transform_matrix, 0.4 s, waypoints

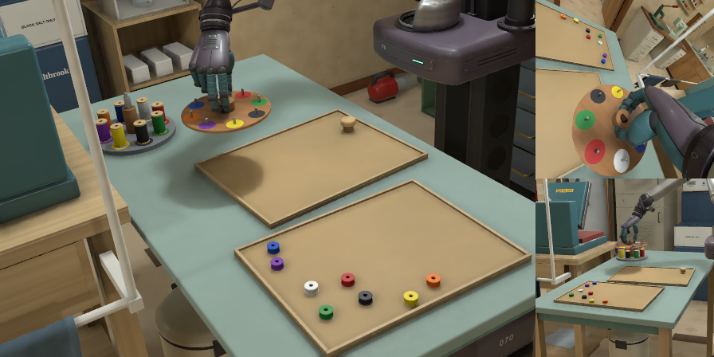R 563 -10 945, 0 0 -100, 63 78 0, 30, tips 16 25 124, 24 71 125, 6 71 125, -10 43 56, -22 42 51. Base. Camera 1058 1156 1501, -38 -77 -51, -87 49 -10
matrix: -0.776 0.631 -0.003 0.563 0.631 0.776 0.004 -0.010 0.004 0.001 -1.000 0.945; gripper: 0.030; thumb: 0.016 0.025 0.124; index: 0.024 0.071 0.125; middle: 0.006 0.071 0.125; ring: -0.010 0.043 0.056; little: -0.022 0.042 0.051
base: 0.000 0.000 0.000

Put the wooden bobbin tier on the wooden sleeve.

matrix: -0.628 0.778 -0.005 0.603 0.778 0.628 -0.002 -0.125 0.002 -0.005 -1.000 0.944; gripper: 0.016; thumb: 0.017 0.045 0.118; index: 0.023 0.061 0.123; middle: 0.006 0.060 0.122; little: -0.021 0.042 0.051
base: 0.000 0.001 0.000
